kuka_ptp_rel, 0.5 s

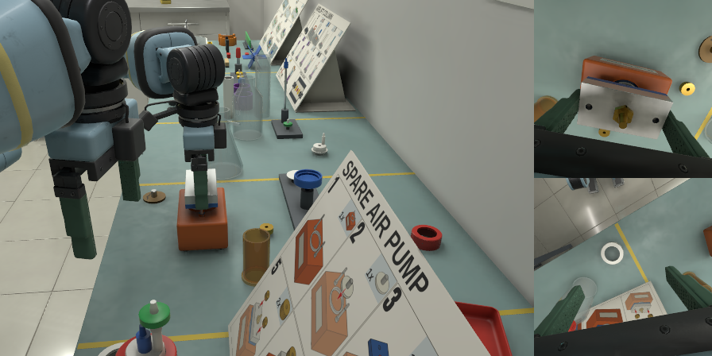R joints 151 1 -87 76 -63 99 -101, 456 63 208, 0 0 -100, 0 100 0, 110. L joints -28 115 73 108 105 -95 58, 475 357 94, 0 -1 -100, -27 96 -1, 100. Torso joints 319. Base. Camera 695 -375 494, -13 88 -45, 99 15 2

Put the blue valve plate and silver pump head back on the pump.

L: PTP_REL {A1 -0.90, A2 -0.18, A3 -0.87, A4 0.61, A5 -0.92, A6 1.56, A7 0.17}
L: GRIP(89.8)
